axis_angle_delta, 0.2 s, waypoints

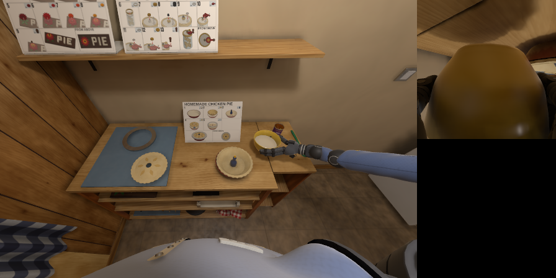R 728 -400 111, 55 75 -37, -81 59 0, 143, tips 0 -79 178, 15 81 178, -15 92 176. Base. Head 0 49. Camera 134 -11 836, 66 0 -75, 0 -100 -1

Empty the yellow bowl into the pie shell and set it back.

position: 0.2 4.4 0.8; rotation: 0.01 -0.09 1.00 5.0; gripper: 12.8; thumb: 0.0 2.9 0.3; index: 0.0 -2.5 0.4; middle: 0.0 -1.1 0.5
base: 0.0 0.0 0.0
head: 0.0 -0.1
